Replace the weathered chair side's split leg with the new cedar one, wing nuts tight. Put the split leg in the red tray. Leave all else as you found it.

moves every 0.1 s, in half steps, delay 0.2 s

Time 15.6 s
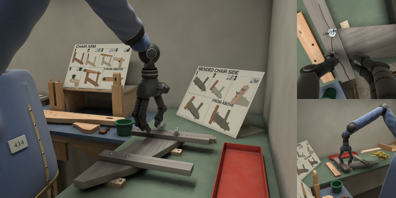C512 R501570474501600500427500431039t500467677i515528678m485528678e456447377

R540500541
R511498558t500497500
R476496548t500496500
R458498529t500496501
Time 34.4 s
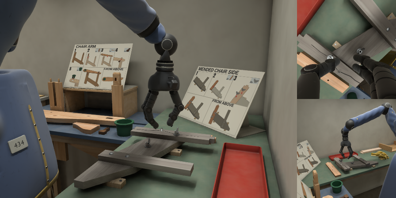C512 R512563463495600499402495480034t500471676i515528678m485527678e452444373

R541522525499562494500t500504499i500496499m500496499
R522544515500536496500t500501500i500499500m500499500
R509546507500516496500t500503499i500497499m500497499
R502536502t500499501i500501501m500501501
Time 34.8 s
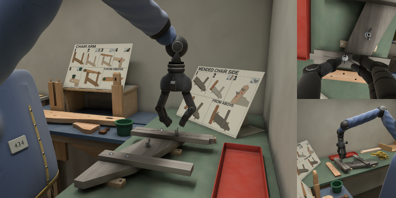C512 R523567469499600500406499533026t500475676i515523678m485524677e462452378

R496518502
hold
Ri500501500
hold
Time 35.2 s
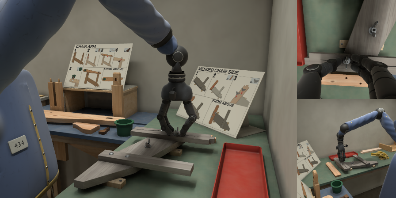C512 R523573469500600500407500537027t500474677i515523678m485524678e466456377

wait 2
R500498504t500505500i500495500m500494500
R502498504
Rt500506500i500495500m500494500
Rt500505500i500495500m500494500
Rt500505500i500495500m500494500
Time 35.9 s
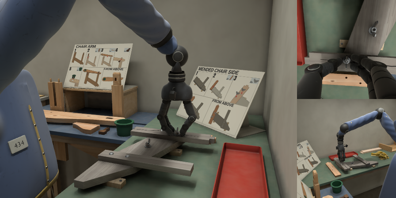C512 R524573470500600500407500537020t500478677i515521678m485520678e466456377

Rt500505500i500495500m500494500
Rt500505500i500495500m500494500
Rt500500499i500495500m500494500
Rt500499499i500495500m500499499
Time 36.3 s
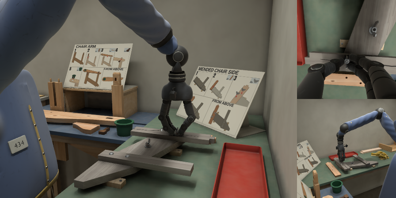C512 R524573470500600500407500537009t500483677i515515678m485514678e466456377

R498500502500492500500t500503499i500499500m500497499
R500500502500458500500t500513496i500494497m500492497e490486513
R500498502498422500500t500522491i500487494m500485494
R498498502498404500500t500526487i500480490m500481491
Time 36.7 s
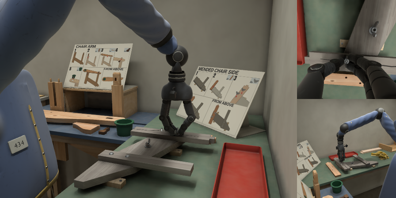C512 R524573470500600500406500535007t500483677i515512679m485512679e466456377

R498498502500402500500i500479490e476474519
R498496500500400500500i500479490m500481491
R498496500500408500500t500522489i500478490
R498498500500444500500i500480490
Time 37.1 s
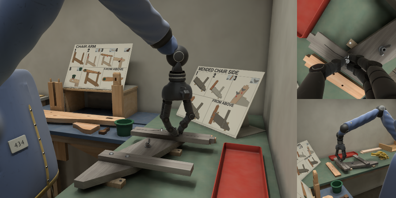C512 R524573470500600500405500469002t500487676i515513679m485510678e461450382

Rm500482491
R500500500
R500500500498500500500
hold
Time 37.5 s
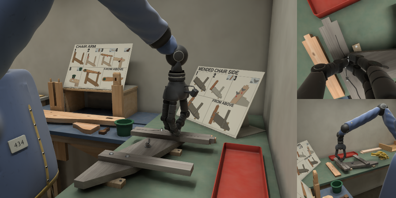C512 R524573470500600501427501432000t500494672i515513679m485508678e457447384

Rm500483491
Rt500506497i500488494m500491495
Rt500490502i500503498m500507499
Rt500479504i500514499m500518500
Rt500476505i500516500m500521501
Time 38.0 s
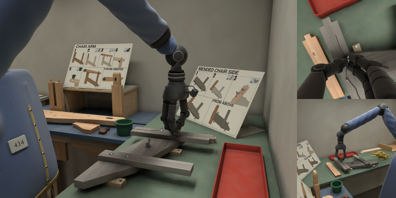C512 R524573470501600501427501431000t500494672i515513679m485508678e457447384

R500500502t500476504m500515501
Rt500491501i500505500m500506500
Rt500499500i500501500m500501500
R498496502t500503500
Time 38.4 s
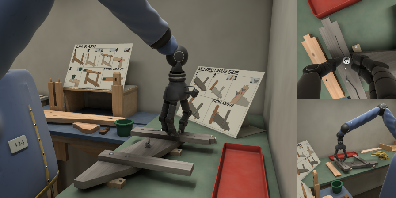C512 R524573470500600500427500432034t500471677i515527678m485527678e457447384

R494492499
R486486498
R465488504
R447494506e485490488
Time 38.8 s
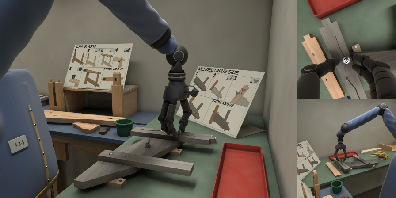C512 R523572469500600500427500432036t500470677i515528678m485528678e457446384

R449498486e481490474
R464498460e483494458
R498498447t500503499e491500459
R530498453t500504499e503506478
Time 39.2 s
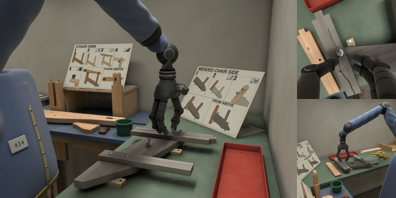C512 R515571468501600500427500432038t500468677i515528678m485528678e453443380

R548498484t500504499e515512508
R554500516e526514535
R533500546e524510549
R503498559t500496501
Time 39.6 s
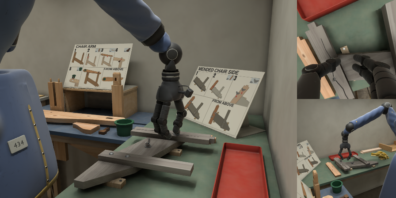C512 R517571459500600500427500431034t500472676i515529678m485528678e452444375

R470498547
R447498524t500495501
R447498490
R462496461
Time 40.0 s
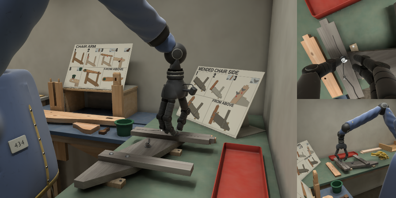C512 R521571469500600500427500432034t500471676i515528678m485528678e455445383

R496498449
R528498453t500504499e499504478
R548498482t500504499e511506509
R555498512t500502500e522510535
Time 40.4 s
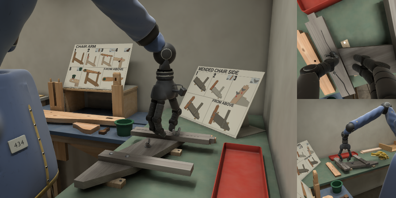C512 R513571464501600500427500432039t500467677i515528678m485528678e452444375

R535500544
R507498559
R472498549t500496502
R447496526t500496501
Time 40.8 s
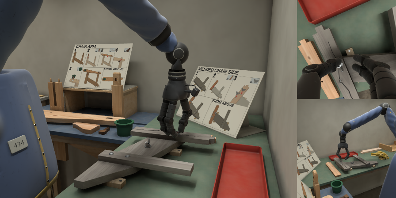C512 R523571464500600500427500432031t500475675i515528678m485528678e455445380

R445496491t500498501
R460498463
R494498449e487498460
R526498451t500503499e497502477
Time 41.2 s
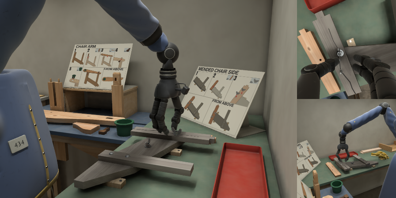C512 R515570468501600500427500432038t500468678i515528678m485528678e453444380

R549498480t500504498e513508506
R557498511e525512531
R537500543e525512547
R507498557e519508546
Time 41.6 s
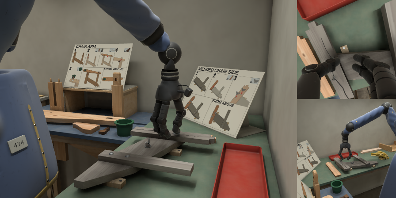C512 R518570460500600500427500431034t500472676i515528678m485528678e452444375

R472498551t500496501e505502527
R448496530e494496499
R444496493t500498501e487494472
R460496463e485494456
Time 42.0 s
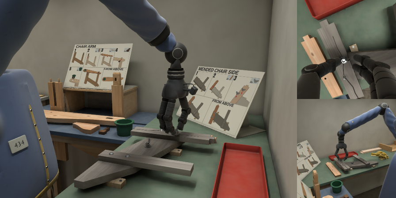C512 R521570469500600500427500432035t500471676i515528678m485528678e455445383

R492498449t500503500e489500456
R524500452e499506474
R549498478t500505499e514510504
R557498509e525512531
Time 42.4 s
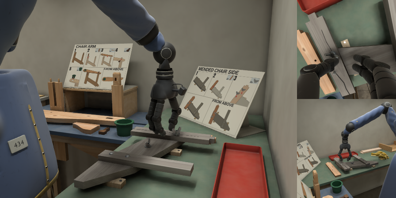C512 R513570463501600500427501431039t500467677i515528678m485528678e451443375

R538500541e525510547
R509498557t500497501
R476496550t500496501
R458498529t500495501
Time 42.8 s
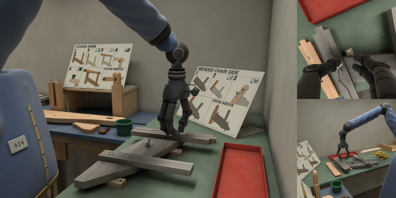C512 R523570463500600500427500432031t500475676i515528678m485528678e454445379

R491504511
R532508502t500499500
R534508502
R512502503
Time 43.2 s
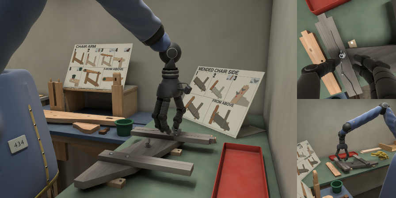C512 R519570470501600500427500432036t500470677i515528678m485528678e455445383

hold
hold
R498500502500494500500t500504500i500496500m500496500
R498502502500488500500t500505500i500495500m500495500
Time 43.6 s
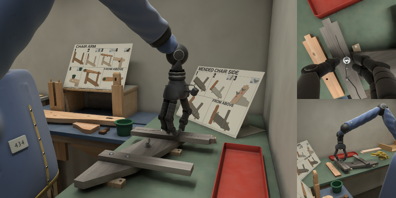C512 R524572470500600500427500432036t500470677i515528678m485528678e457446384

R498502502t500505500m500495500
R498500502500496500500t500505500i500495500m500495500
Rt500505500i500495500m500495500
Rt500505500i500495500m500495500
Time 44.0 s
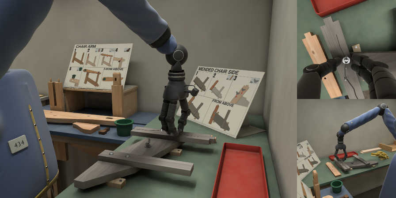C512 R523572470500600500431500428028t500474677i515525678m485524678e457446384

Rt500505500i500495500m500495500
Rt500505500i500495500m500495500
Rt500502500i500495500m500495500
Rt500499500i500495500m500495500
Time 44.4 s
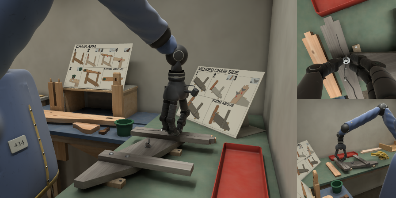C512 R523572470500600500431500427015t500480677i515519678m485518678e457446384

Ri500495500m500495500
Ri500495500m500495500
Ri500495500m500495500
Rt500501500i500498500m500499500
